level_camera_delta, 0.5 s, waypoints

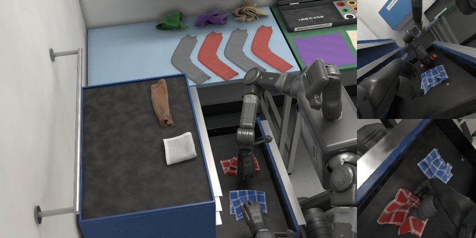R 205 1677 1295, -6 88 46, 12 47 -88, 41, tips 15 19 125, 21 75 126, 4 74 126, -13 75 122, -28 77 110. L 199 1596 1003, -7 86 50, 13 50 -85, 43, tips 15 -18 125, 21 -75 125, 4 -75 125, -12 -76 122, -28 -78 109. Base. Camera 2286, -4 72 70, 100 6 0

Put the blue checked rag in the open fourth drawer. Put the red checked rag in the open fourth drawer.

R500498494500500500501t500500500i500501500m500501500r500500500l500501500 L500500500500500499501t500500500i500500500m500500500r500500500l500501500 B499501500
